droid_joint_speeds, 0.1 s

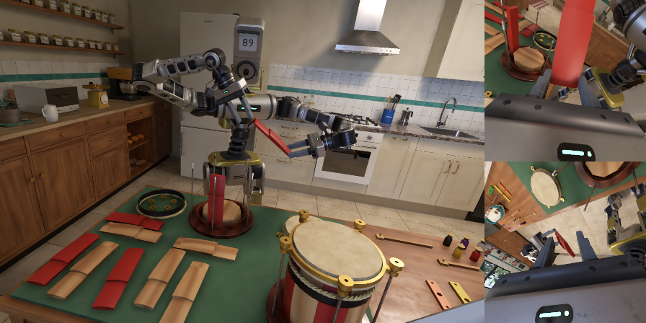R joints 128 54 -99 106 130 -75 100, 407 -129 398, 12 52 -85, -69 -57 -45, 42. L joints 79 45 -79 87 148 -79 -69, 412 75 269, -43 -82 -38, -90 37 22, 51. Torso joints 474. Base. Camera 1233 -433 572, -87 33 -36, 32 94 8

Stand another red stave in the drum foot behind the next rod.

[-0.02, 0.05, 0.16, 0.12, 0.07, 0.12, -0.31, 0.62, -0.43, -0.23, 0.43, -0.18, -0.06, -0.07, -0.08, 0.62, 0.000, 0.000, 0.000, 0.00]
